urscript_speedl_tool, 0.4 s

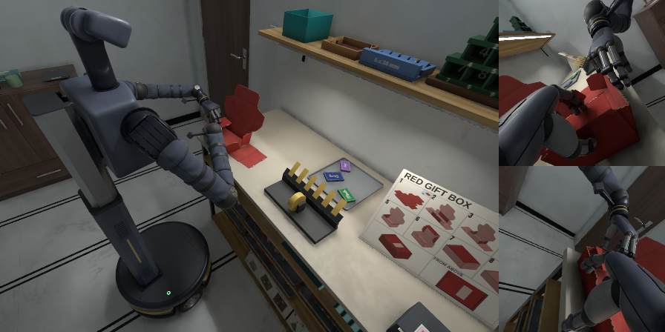R -197 753 1014, -7 97 23, -28 -24 93, 89, tips 15 -6 125, 23 99 125, 8 98 126, -10 40 66, -21 39 59. L -176 735 1168, 33 88 -35, -59 48 65, 47, tips 15 -17 125, 24 -77 126, 6 -79 125, -10 -41 61, -21 -40 55. Base. Camera 807, 2 67 74, 100 -2 0

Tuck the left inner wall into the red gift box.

speedl(in_tool([-0.037, 0.018, 0.005, 0.00, 0.00, 0.00]), a=5) # right
rq_move(16) # right
set_thumb([0.000, 0.000, 0.000]) # right
set_index([0.000, 0.000, 0.000]) # right
set_middle([0.000, 0.000, 0.000]) # right
set_ring([0.000, 0.000, 0.000]) # right
set_little([0.000, 0.000, 0.000]) # right
speedl(in_tool([0.001, -0.001, 0.004, 0.01, 0.01, 0.00]), a=5) # left
rq_move(140) # left
set_thumb([-0.002, 0.004, 0.000]) # left
set_index([0.000, 0.000, 0.000]) # left
set_middle([0.000, 0.000, 0.000]) # left
set_ring([0.000, -0.001, 0.003]) # left
set_little([-0.001, -0.002, 0.002]) # left
set_base([0.000, 0.000, 0.000])
